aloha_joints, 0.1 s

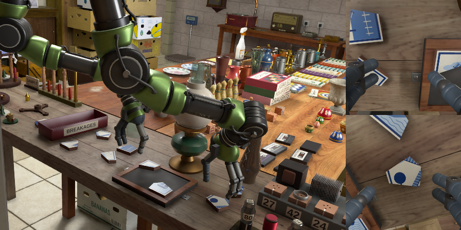R joints 20 9 67 35 -95 60, 466 -290 848, 0 0 -100, 13 -99 0, 80, tips 0 -49 146, 12 48 147, -12 48 147. L joints -25 -13 91 37 -54 115, 352 37 848, 0 0 -100, 28 -96 0, 69, tips 0 43 145, 12 -43 147, -12 -43 147. Torso joints 816. Base. Camera -172 -964 1380, 53 78 -34, 84 -53 9
[-0.430, -0.232, 1.580, 0.643, -0.949, 2.012, 0.55, 0.000, 0.043, 0.145, 0.012, -0.043, 0.147, -0.012, -0.043, 0.147, 0.342, 0.155, 1.166, 0.615, -1.666, 1.043, 0.63, 0.000, -0.049, 0.146, 0.012, 0.048, 0.147, -0.012, 0.048, 0.147, 0.816, 0.000, 0.000, 0.000]

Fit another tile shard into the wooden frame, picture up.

[-0.188, -0.227, 1.575, 0.688, -1.085, 1.810, 0.55, 0.000, 0.043, 0.145, 0.012, -0.043, 0.147, -0.012, -0.043, 0.147, 0.341, 0.156, 1.164, 0.615, -1.666, 1.043, 0.64, 0.000, -0.049, 0.146, 0.012, 0.048, 0.147, -0.012, 0.048, 0.147, 0.816, 0.000, 0.000, 0.000]
